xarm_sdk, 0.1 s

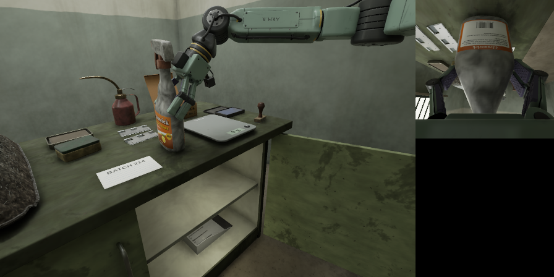R 578 500 693, -33 54 -77, -81 -58 -6, 101. Camera 57 360 824, 92 6 -39, 5 -100 -4
arm.set_servo_cartesian([578.2, 500.2, 692.8, -175.3, 39.4, -51.3])
arm.set_gripper_position(716)

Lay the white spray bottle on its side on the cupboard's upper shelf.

arm.set_servo_cartesian([579.0, 494.4, 708.6, -169.1, 37.9, -41.9])
arm.set_gripper_position(649)
